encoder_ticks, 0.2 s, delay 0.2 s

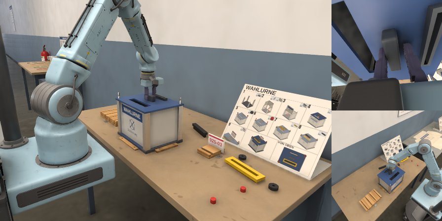R joints -14 31 11 111 -21 46 -71, 496 182 1010, 0 0 -100, 100 0 0, 28. Torso joints 588. Camera -97 -738 1297, 58 76 -31, 80 -60 1
1888,2399,2176,3306,1813,2568,1237,28,588

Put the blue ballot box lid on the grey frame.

1890,2376,2180,3301,1812,2599,1229,46,588
